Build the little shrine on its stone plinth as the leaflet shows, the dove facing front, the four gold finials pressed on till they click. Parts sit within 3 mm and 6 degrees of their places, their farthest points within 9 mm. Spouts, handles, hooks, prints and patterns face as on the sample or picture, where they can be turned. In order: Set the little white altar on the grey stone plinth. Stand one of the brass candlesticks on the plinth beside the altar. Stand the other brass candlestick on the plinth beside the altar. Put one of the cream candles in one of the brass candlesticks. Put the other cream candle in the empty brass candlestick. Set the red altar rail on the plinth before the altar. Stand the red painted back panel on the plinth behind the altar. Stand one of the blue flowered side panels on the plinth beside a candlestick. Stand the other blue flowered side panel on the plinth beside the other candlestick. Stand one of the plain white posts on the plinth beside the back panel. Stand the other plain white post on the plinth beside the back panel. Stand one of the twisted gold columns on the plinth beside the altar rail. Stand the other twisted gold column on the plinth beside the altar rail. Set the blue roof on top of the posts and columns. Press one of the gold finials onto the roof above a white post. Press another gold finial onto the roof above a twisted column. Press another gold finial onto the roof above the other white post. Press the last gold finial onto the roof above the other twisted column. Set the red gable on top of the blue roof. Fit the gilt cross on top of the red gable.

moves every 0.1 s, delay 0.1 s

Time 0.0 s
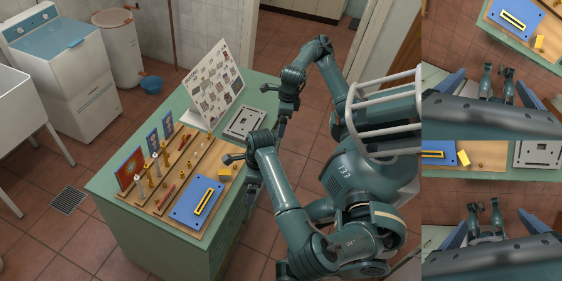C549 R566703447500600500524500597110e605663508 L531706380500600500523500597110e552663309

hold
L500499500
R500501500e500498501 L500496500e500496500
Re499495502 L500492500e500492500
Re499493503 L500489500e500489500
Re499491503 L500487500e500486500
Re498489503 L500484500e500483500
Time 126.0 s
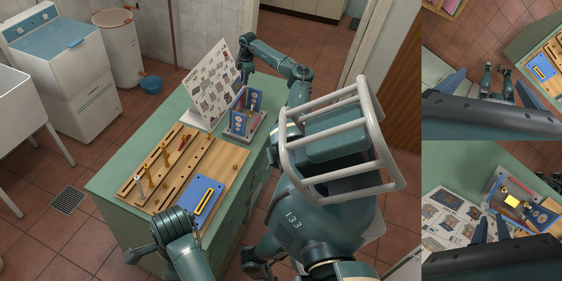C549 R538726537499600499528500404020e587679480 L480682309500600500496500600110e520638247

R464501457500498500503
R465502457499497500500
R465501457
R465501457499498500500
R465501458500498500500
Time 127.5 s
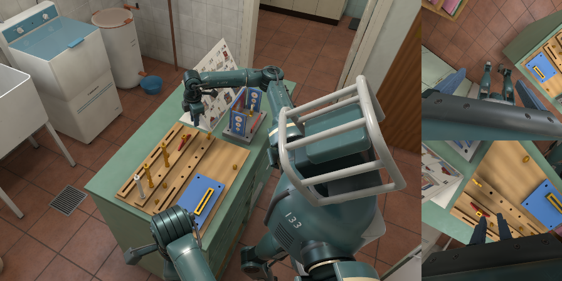C549 R481727471500600499539499408026e552681483 L480682309500600500496500600110e520638246

R465500458500498501500e457501490 Le500500500
R465500458500498500500
R465498458500497500500
R466498458500497500500
R465496458500497500500
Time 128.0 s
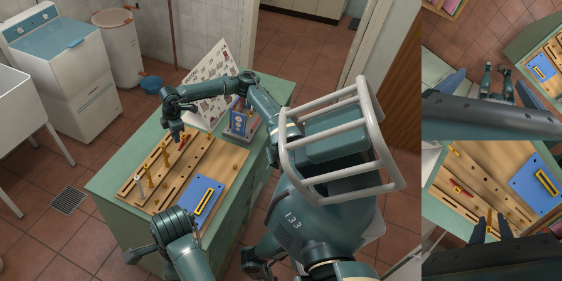C549 R462727449501600500544499410026e528682475 L480682309500600500496500600110e520638246

R465495458
R465495458500498501500
R466494459500497501500
R467495460500497501500
R468497462500497500500
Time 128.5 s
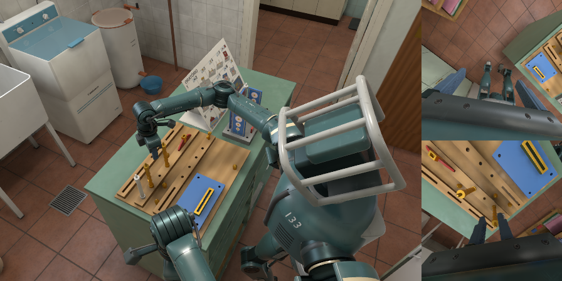C549 R443724428501600500548499412026e506681459 L480682309500600500496500600110e520638247

R474501468
R480504476500498501500
R487506485
R493507491
R496507496
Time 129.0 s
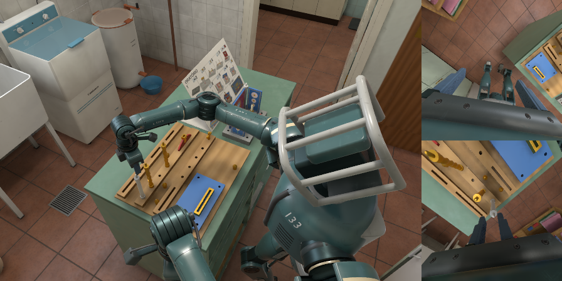C549 R431726414501600500550499414026e497681447 L480682309500600500496500600110e520638246

R498506498
R499504499
R500502500
hold
hold
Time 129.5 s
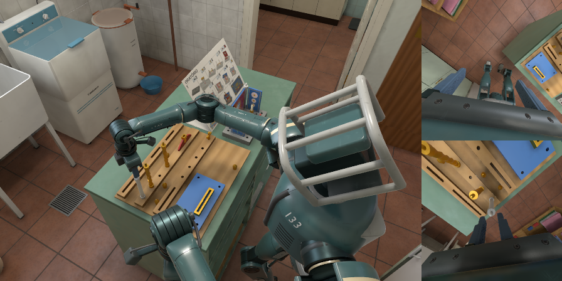C549 R430728414500600499550499414026e497682447 L480682309500600500496500600110e520638246

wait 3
R500504500500499500500
R500509501
R500513501
R500513500
R501512500
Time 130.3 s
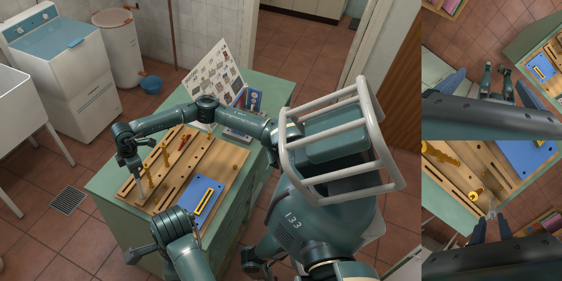C549 R430732414500600499551499414026e497684447 L480682309500600500496500600110e520638246

R501509500
R500505500
hold
hold
R500500499500500500474
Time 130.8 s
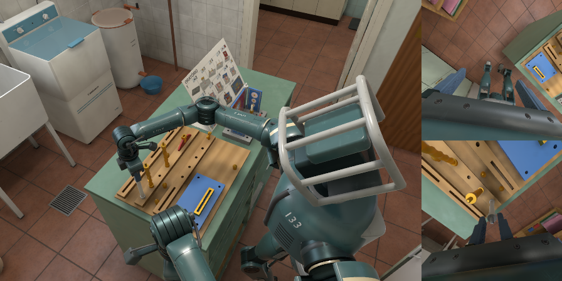C549 R431735414500600500551499414026e497685447 L480682309500600500496500600110e520638246

hold
hold
hold
hold
hold
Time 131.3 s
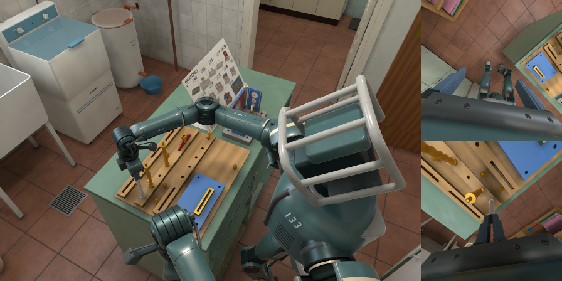C549 R431735414500600500551499414007e497685447 L480682309500600500496500600110e520638246

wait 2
R500499500
R500495500
R500489500
R500485501
R503484502
R515484507e509491515
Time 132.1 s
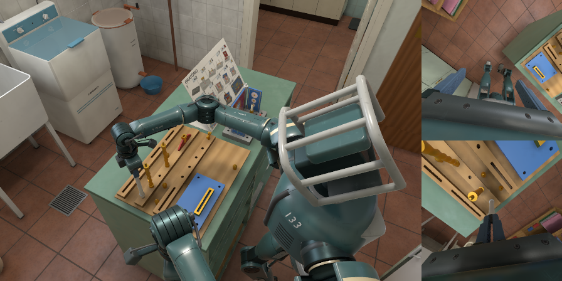C549 R431730414500600499551499414007e497683448 L480682309500600500496500600110e520638246

R528485514e519492529
R540489521499500499500
R548493525
R550495528
R548497531
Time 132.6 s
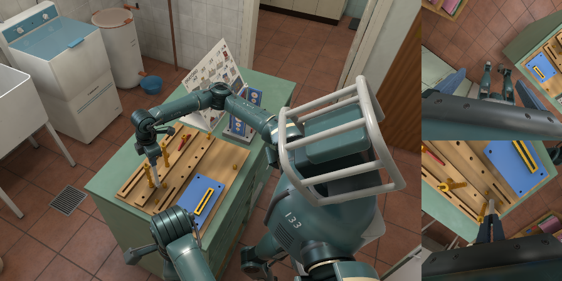C549 R452724424500600499551499414007e513681466 L480682309500600500496500600110e520638246

R545498535
R543498539
R540499542
R538499544
R536499545
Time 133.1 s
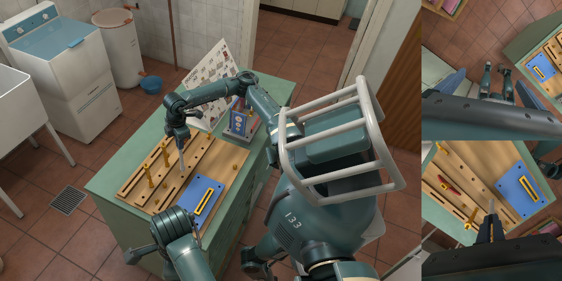C549 R475723444500600499551499414007e539681480 L480682309500600500496500600110e520638246

R534500545
R534500545
R534500546
R534500546
R534500546e544499500
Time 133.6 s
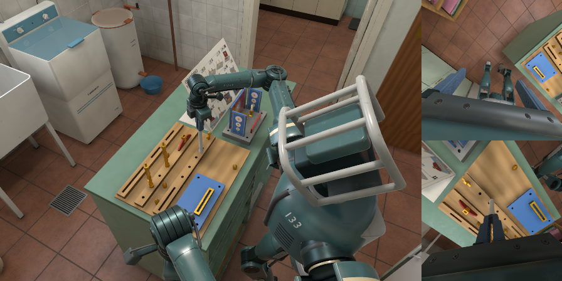C549 R494723468500600499551499414007e566679484 L480682309500600500496500600110e520638246

R534500546e541502497
R534500546
R534500546501500500500
R533501545
R529503540
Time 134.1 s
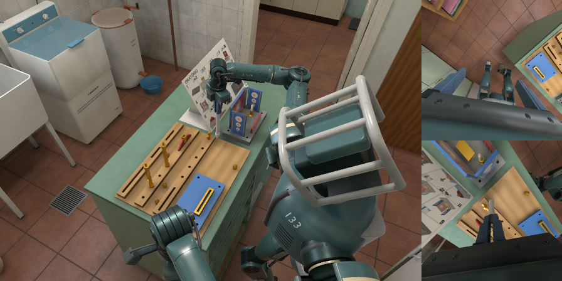C549 R512723492500600499551500414007e586679480 L480682309500600500496500600110e520638246

R525505534e517502495
R519507525
R513508517
R508508511
R504507506
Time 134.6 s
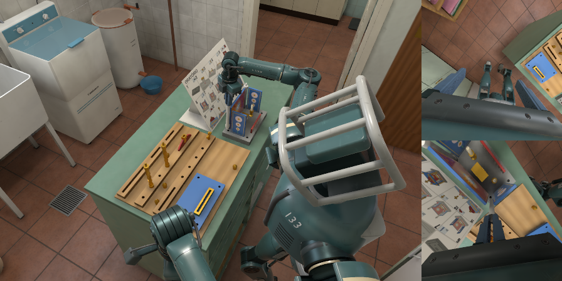C549 R522727504500600499551500414007e592679478 L480682309500600500496500600110e520638246

R502506503
R501504502
R501503501
hold
R500501500
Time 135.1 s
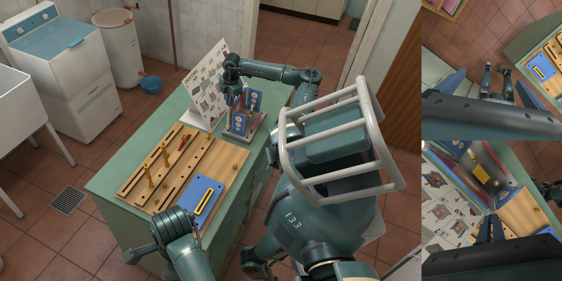C549 R523729505500600500551500414007e592679478 L480682309500600500496500600110e520638246

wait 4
R500501499
R500503499
R500504499
R500505500
R500505500
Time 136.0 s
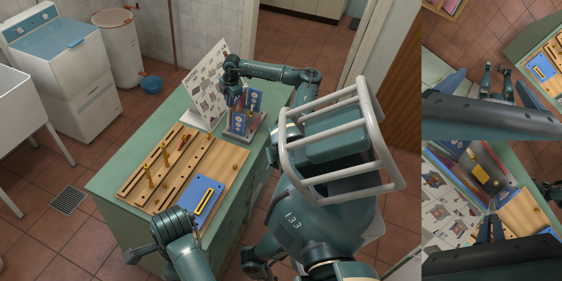C549 R523731505500600500551500414007e592679478 L480682309500600500496500600110e520638246

R500505500
R500505500
R500507500
R500508500
R500508500
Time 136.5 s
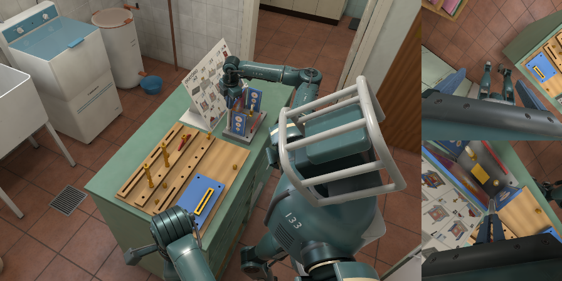C549 R523733505500600500551500414007e592679478 L480682309500600500496500600110e520638246

R500507500
R500507500
R500507500
R500507500
R500506500
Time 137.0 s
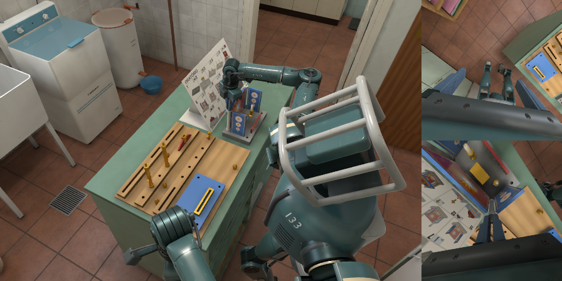C549 R523735505500600500551500414007e592679478 L480682309500600500496500600110e520638246

hold
hold
R500503500
R500501500500500499513
R500500500e501504500
R500498500500500500500
